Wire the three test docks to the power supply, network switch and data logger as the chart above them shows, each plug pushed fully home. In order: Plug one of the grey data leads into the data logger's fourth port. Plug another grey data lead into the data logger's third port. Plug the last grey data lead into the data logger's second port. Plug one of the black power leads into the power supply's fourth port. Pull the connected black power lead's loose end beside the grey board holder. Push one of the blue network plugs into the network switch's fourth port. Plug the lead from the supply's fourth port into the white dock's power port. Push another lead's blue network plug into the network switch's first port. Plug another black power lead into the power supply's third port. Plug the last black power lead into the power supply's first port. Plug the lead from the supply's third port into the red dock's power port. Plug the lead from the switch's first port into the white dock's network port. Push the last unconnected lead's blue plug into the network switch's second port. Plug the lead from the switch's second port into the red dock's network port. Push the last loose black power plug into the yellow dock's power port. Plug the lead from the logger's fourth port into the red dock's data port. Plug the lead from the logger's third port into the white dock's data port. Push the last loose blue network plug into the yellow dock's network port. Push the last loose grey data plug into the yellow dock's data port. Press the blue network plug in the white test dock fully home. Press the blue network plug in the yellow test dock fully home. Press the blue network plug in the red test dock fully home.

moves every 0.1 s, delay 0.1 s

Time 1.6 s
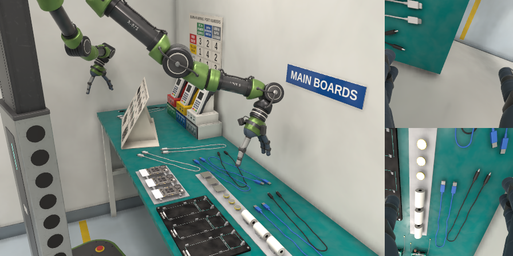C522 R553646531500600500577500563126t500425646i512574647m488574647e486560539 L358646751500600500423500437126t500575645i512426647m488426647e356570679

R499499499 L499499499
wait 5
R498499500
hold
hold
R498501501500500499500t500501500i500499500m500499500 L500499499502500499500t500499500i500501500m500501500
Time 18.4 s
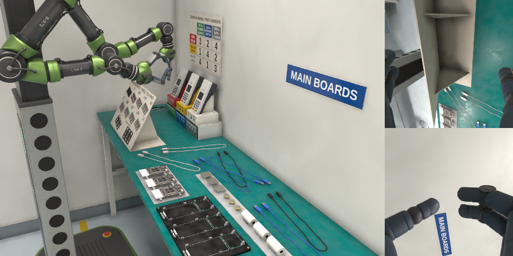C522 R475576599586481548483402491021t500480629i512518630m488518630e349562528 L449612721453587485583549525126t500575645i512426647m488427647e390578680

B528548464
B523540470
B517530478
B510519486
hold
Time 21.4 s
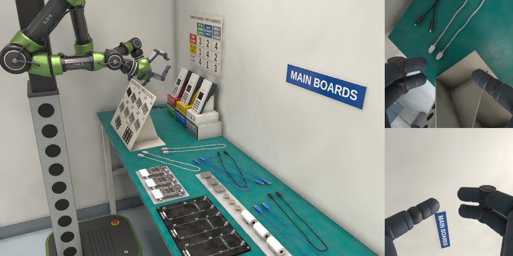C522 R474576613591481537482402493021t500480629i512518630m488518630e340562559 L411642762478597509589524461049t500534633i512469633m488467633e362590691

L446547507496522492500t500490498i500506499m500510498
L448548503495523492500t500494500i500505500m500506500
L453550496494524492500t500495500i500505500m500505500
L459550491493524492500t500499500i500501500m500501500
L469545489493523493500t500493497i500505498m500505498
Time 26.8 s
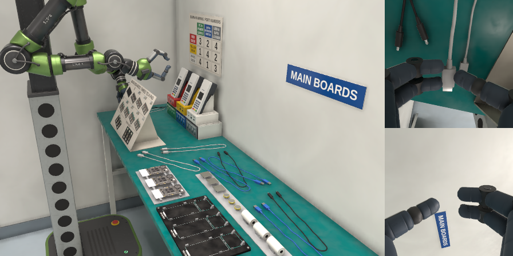C522 R474576613591481537482402493021t500480629i512518630m488518630e340562559 L390674763500600500558501419011t500514629i512486630m488486630e361589698

hold
hold
B504498500
B515493500
B529486500
B542479500
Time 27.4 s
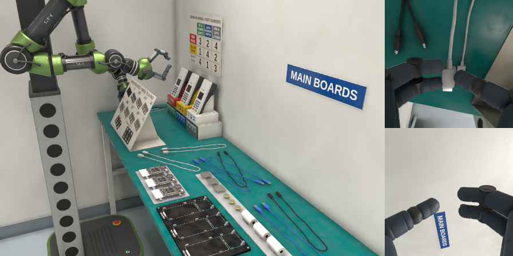C522 R476576613591480537482402493021t500480629i512518630m488518630e343562559 L393674763501600500558500419011t500514629i512486630m488486630e363589698

L507501499 B548475501
B548476501
B540480500
B527486500
B511494500
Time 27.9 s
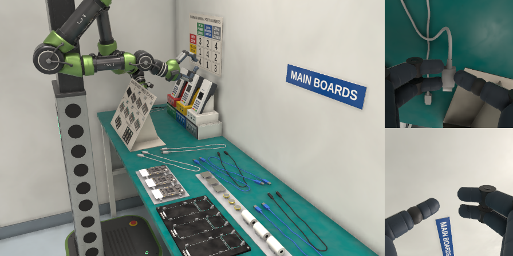C522 R504577612591482537483402493021t500480629i512518630m488518630e368562558 L419674762499600501559501419011t500514629i512486630m488486630e388589697

hold
hold
hold
hold
hold
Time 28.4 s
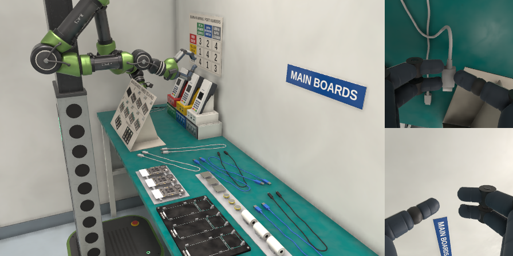C522 R502576612591480537482402493021t500480629i512518630m488518630e370562557 L419674762501600500559500419011t500514629i512486630m488486630e391589697

hold
hold
hold
hold
hold
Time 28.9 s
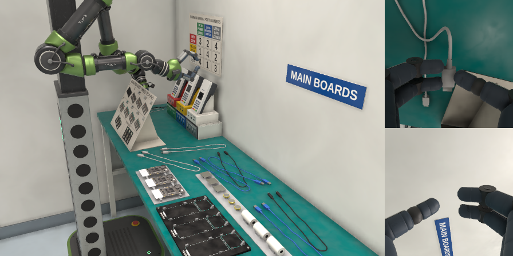C522 R505576612591481537482402493021t500480629i512518630m488518630e371562558 L421674762500600500559500419011t500514629i512486630m488486630e391589697

hold
hold
L502499498501502500500
L506496493503512500500
L512493485506523500500
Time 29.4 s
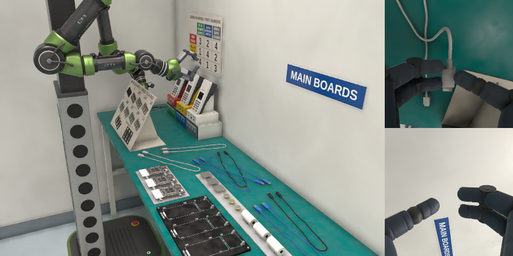C522 R504576612591481537482402493021t500480629i512518630m488518630e371562558 L421674762500600501558501418011t500514629i512486630m488486630e391589697

L520489473511533499500
L527486463516538498500
L532484454516541497500t500496498i500505497m500504499
L535484449513543497500t500495498i500506497
L535485447509544498500t500494497m500505498
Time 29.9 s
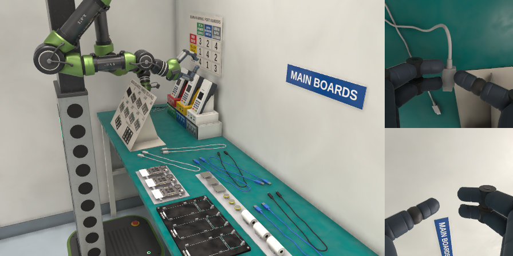C522 R504576612591481537482402493021t500480629i512518630m488518630e371562558 L431669749506598518512517402011t500514629i512486630m488486630e388590684

L534488445507544499500t500493496i500507496m500506497
L533490444506544499500
L533492443505545499500
L532494442503545500500t500493497
L531496441503545500500
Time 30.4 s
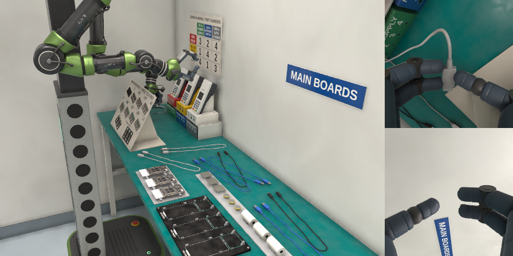C522 R504576611591481537482402493021t500480629i512518630m488518630e371562558 L446664726520596520452527417011t500514629i512486630m488487630e379590676

L530498441503545501500
L529500442503545501500
L528503443503545501500
L527505443502545501500
L526508444503545501500
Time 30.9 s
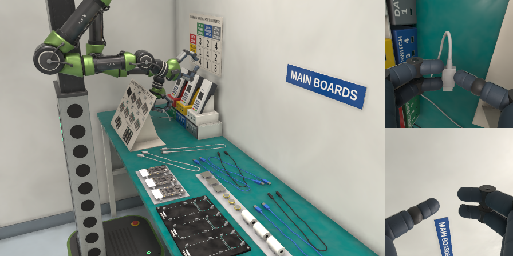C522 R504576611591481537482402493021t500480629i512518630m488518630e371562558 L459664702528596509411529465011t500514629i512486630m488487630e377590680

L525509445503545502500
L524512447504545502500
L523514449504545503500
L523518453505545505500
L523520457506544507500
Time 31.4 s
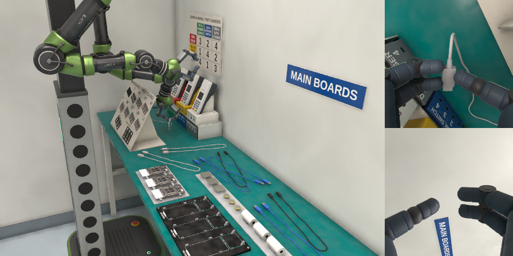C522 R504576611591481537482402493021t500480629i512518630m488518630e371562558 L469669679526597497408526529011t500514629i512486630m488487630e386590683

L523524464507543511500
L523527471508541514500
L525531485510539515500
L525532499510536514500
L522529515507530510500
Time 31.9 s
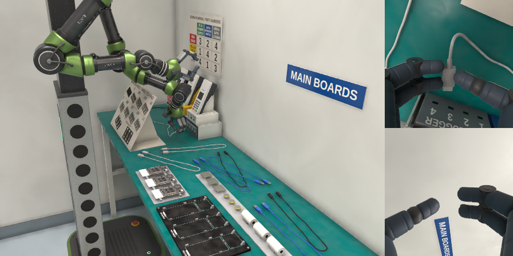C522 R504576611591481537482402493021t500480629i512518630m488518630e371562558 L479681667506600498439505579011t500514629i512486630m488487630e409588677

L517523523504523506500
L509514521502513502500
L504507512501506500500
hold
L499500501
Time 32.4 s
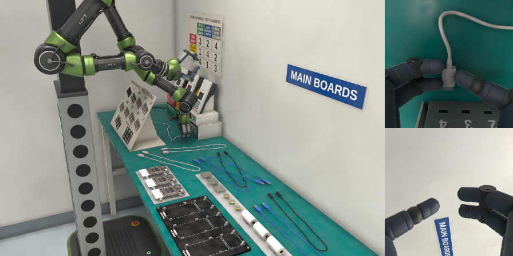C522 R505577611591481537482402493021t500480629i512518630m488518630e371562558 L485688674498600502461497592010t500514629i512486630m488487630e425582674

hold
hold
hold
L503499502
L508499503500500499500
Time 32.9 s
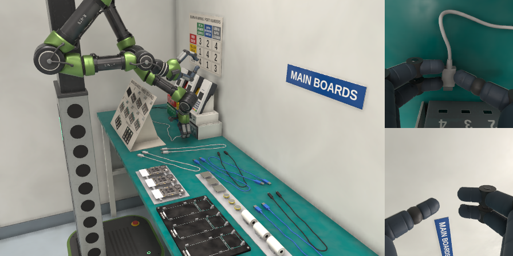C522 R504577611591481537482402493021t500480629i512518630m488518630e371562558 L485688674498600502461497592010t500514629i512486630m488487630e425582674

L512499504501501499500
L513500504
L512500504501501499500
L512499504
L512499504500501498500
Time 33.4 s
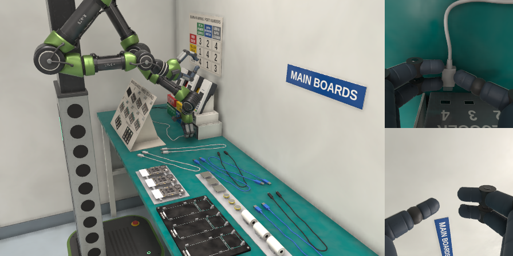C522 R504576611591481537482402493021t500480629i512518630m488518630e371562558 L490688675499600503462497592010t500514629i512486630m488487630e431579673

L512499504
L508499503
hold
hold
hold
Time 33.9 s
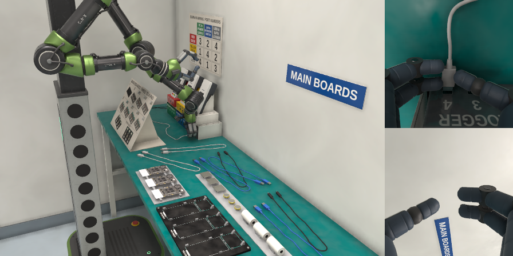C522 R504577611591481537482402493021t500480629i512518630m488518630e371562558 L494688676501600503463497593010t500514629i512486630m488487630e436576673

hold
L500500500
Lt500494497i500506497m500505498
L502500501
L504500502t500495498m500504498
L505499503
L505499503
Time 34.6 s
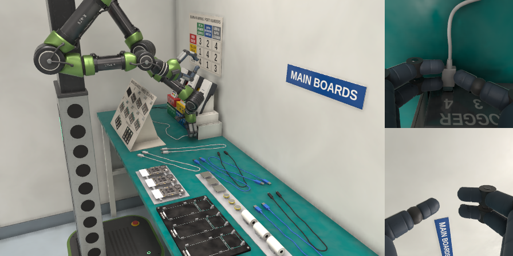C522 R504576611591481537482402493021t500480629i512518630m488518630e371562558 L495688677501600503463497593011t500514629i512486630m488486630e438575672

hold
hold
hold
hold
L500499500
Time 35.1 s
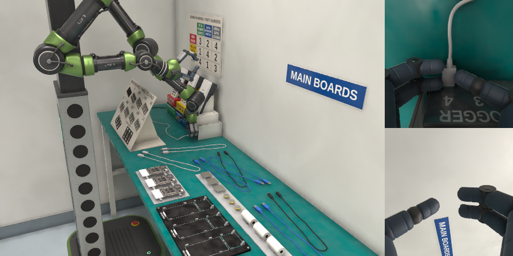C522 R504576611591481537482402493021t500480629i512518630m488518630e371562558 L496688677501600503463497593011t500514629i512486630m488487630e441573672

L498500499
L495500498
L493500498
L493500498
hold
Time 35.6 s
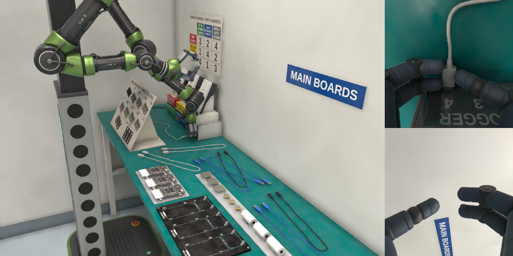C522 R505577611591481537482402493021t500480629i512518630m488518630e371562558 L495688677501600503463497593011t500514629i512486630m488487630e438575672

hold
hold
hold
L499499500
R499502500 Le495506501
R498507500e500508500 Le488515503
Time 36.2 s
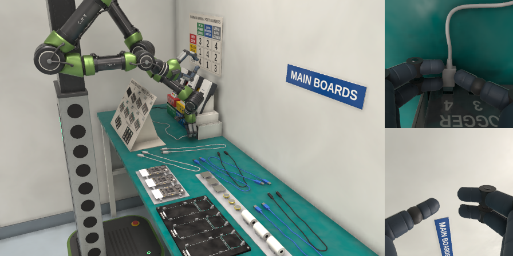C522 R505577611591481537482402493021t500480629i512518630m488518630e371562558 L494688676501600503463497593011t500514629i512486630m488487630e437576672

R498513500e500514500 L500499500e482524505
R498517501e500518499 Le479531506
R499518501e500520500 Le480531505
R499516501e500518500 L499500501e484527504
R499512500e500514500 Le489520503
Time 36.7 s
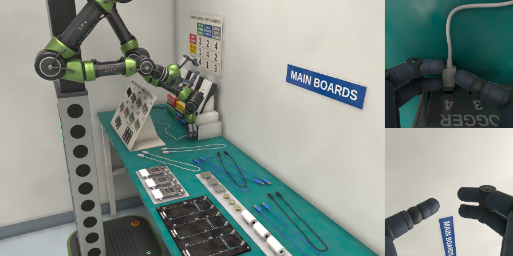C522 R504583611591481537482402493021t500480629i512518630m488518630e371567558 L494688676501600503463497593011t500514629i512486630m488487630e430585674

R499507500
hold
hold
L499500500
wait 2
L499499500499500501500
L500499500499500502500
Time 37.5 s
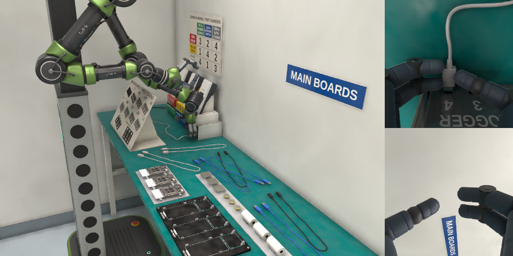C522 R504585611591481537482402493021t500480629i512518630m488518630e371571558 L494688676501600503463497593011t500514629i512486630m488487630e427590675

L502499501
L504499502
L505499503
L505499503i500505498
hold
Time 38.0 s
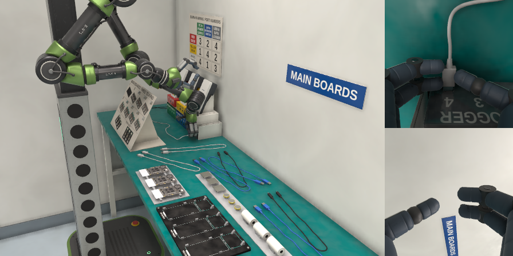C522 R504585611591481537482402493021t500480629i512518630m488518630e371571558 L495688677499600502463497593011t500514629i512486630m488487630e429589674

hold
hold
hold
L504499502501499501500
L505498503503499502500
hold
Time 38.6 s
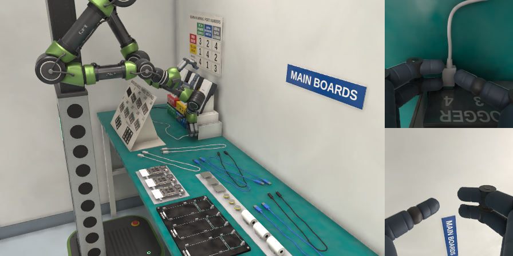C522 R504585611591481537482402493021t500480629i512518630m488518630e371571558 L495688677499600503463497593011t500514629i512486630m488487630e430588674

L505498502
hold
hold
hold
L502498500t500497499i500503499m500502499
L500499499500501500500t500499500i500501500m500501500
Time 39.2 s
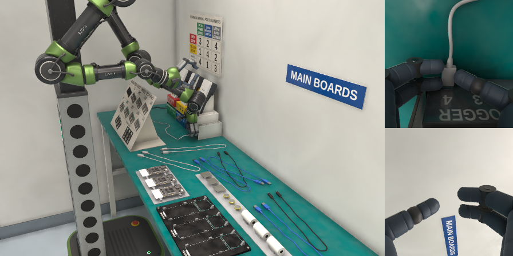C522 R504585611591481537482402493021t500480629i512518630m488518630e371571558 L496688677499600505462495592011t500514629i512486630m488486630e432588674

L499502499498502495500t500502500i500498500m500498500
L498504500497503489500t500503500i500497500m500497500
L497504501497503489500t500504500i500496500m500496500
L497502501t500503500
hold
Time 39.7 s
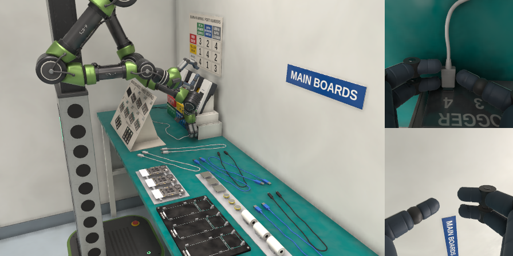C522 R505585611591481537482402493021t500480629i512518630m488518630e371571558 L496689677509600503465501594018t500518630i512483630m488483630e424592675

Lt500502500m500499500
hold
hold
Lt500495500i500505500m500505500
hold
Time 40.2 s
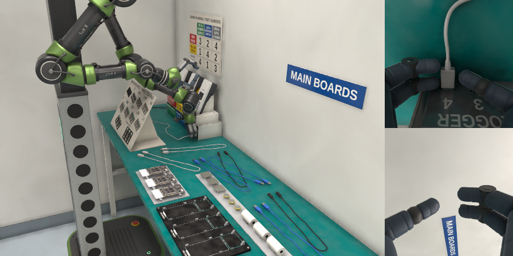C522 R505585611591481537482402493021t500480629i512518630m488518630e371571558 L496689677510599503465501594021t500520630i512482631m488482631e422592676

Lt500495500i500505500m500505500
Lt500495500i500505500m500505500
Lt500497498i500502499m500502499
Lt500492495i500505497m500506497
Lt500487490i500509494m500509494
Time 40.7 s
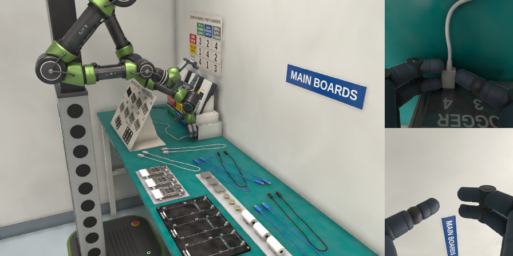C522 R504585611591481537482402493021t500480629i512518630m488518630e371571558 L496689677510599503465501594012t500515630i512486631m488486631e422592676

Lt500487491i500510494m500510494
L500499501499500500500t500487492i500511495m500511494
L502499502498500499500t500488493
L505498503497500499500
L506497504496500498500
